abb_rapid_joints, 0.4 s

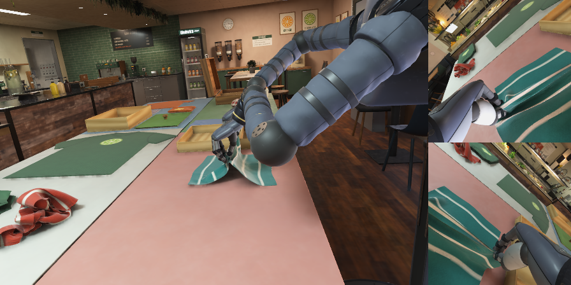R joints 90 55 -119 109 40 -44 73, 541 -240 887, 0 0 -100, 99 15 0, 0, tips 15 39 123, 21 51 126, 7 52 125, -12 47 122, -28 49 109. L joints 48 14 -72 101 14 -96 79, 509 -10 884, 0 0 -100, -99 -14 0, 0, tips 14 -39 125, 22 -49 125, 5 -50 125, -12 -47 121, -28 -49 109. Torso joints 737. Base. Camera 249 849 1203, 31 -91 -28, -95 -30 -10
T_ROB_R: MoveAbsJ [90.4,55.3,-119.4,109.3,39.5,-43.6,73.2], vmax, fine, tool0;
T_ROB_R: g_MoveTo 0.0;
T_ROB_R: Set_thumb [15.2,39.2,123.3];
T_ROB_R: Set_index [21.4,51.1,125.7];
T_ROB_R: Set_middle [6.7,52.2,125.2];
T_ROB_R: Set_ring [-12.2,47.1,122.1];
T_ROB_R: Set_little [-27.6,48.7,109.2];
T_ROB_L: MoveAbsJ [48.3,13.6,-71.6,101.2,13.8,-96.5,78.6], vmax, fine, tool0;
T_ROB_L: g_MoveTo 0.0;
T_ROB_L: Set_thumb [13.6,-39.1,124.9];
T_ROB_L: Set_index [21.6,-48.7,125.1];
T_ROB_L: Set_middle [5.2,-50.1,125.1];
T_ROB_L: Set_ring [-12.3,-47.0,121.1];
T_ROB_L: Set_little [-27.6,-48.9,109.1];
Set_torso [736.6];
Set_base [0.0,0.0,0.0];

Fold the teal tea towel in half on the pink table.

T_ROB_R: MoveAbsJ [91.1,57.3,-119.5,111.9,39.8,-44.6,72.7], vmax, fine, tool0;
T_ROB_R: g_MoveTo 0.1;
T_ROB_R: Set_thumb [21.1,76.4,101.4];
T_ROB_R: Set_index [18.6,27.7,113.4];
T_ROB_R: Set_middle [5.2,40.6,119.2];
T_ROB_R: Set_ring [-12.2,47.4,122.0];
T_ROB_R: Set_little [-27.6,49.5,109.2];
T_ROB_L: MoveAbsJ [48.1,13.6,-71.3,103.5,14.1,-99.0,78.8], vmax, fine, tool0;
T_ROB_L: Set_thumb [21.4,-82.2,99.5];
T_ROB_L: Set_index [18.0,-25.3,113.1];
T_ROB_L: Set_middle [5.0,-38.0,118.5];
T_ROB_L: Set_ring [-12.3,-47.5,122.0];
T_ROB_L: Set_little [-27.5,-49.2,109.1];
